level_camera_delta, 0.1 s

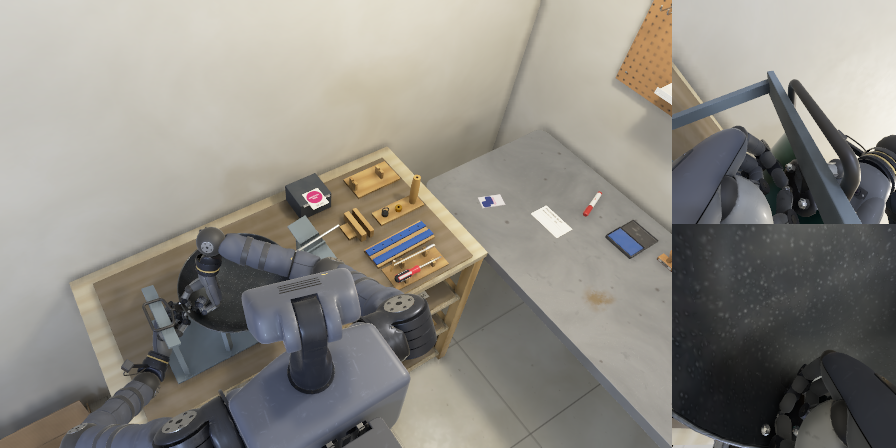R -368 1311 740, -71 53 -47, 64 76 -11, 0, tips 17 35 106, 19 54 108, 6 44 67, -10 41 59, -21 40 54. L -371 1314 745, 79 -37 48, 52 0 -86, 0, tips 17 -37 107, 19 -55 109, 7 -44 68, -10 -41 60, -22 -41 55. Base. Camera 1478, 1 78 62, 100 -2 0

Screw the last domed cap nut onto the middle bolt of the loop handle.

R501501501537477522502t500497500i500502500m500500499r500500500l501500499 L501500500500500500500t501498499i501503498m500500500r500500500l500500500 B500500500
